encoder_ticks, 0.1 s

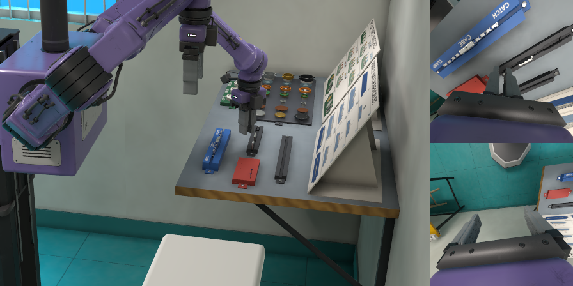R joints 138 46 83 103 76 140 -172, 387 -173 391, 0 0 -100, 0 100 0, 94. L joints 141 47 15 103 -41 -66 -6, 491 360 69, 0 0 -100, 74 67 0, 14. Torso joints 714. Base. Camera 530 -1562 868, -6 91 -40, 100 8 3
3619,2575,2997,3221,2908,3646,86,94,3658,2582,2221,3215,1580,1295,1975,14,714,0,0,2048

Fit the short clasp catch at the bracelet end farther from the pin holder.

3619,2575,2996,3221,2907,3646,86,94,3583,2613,2322,3177,1546,1236,1664,14,714,0,0,2048
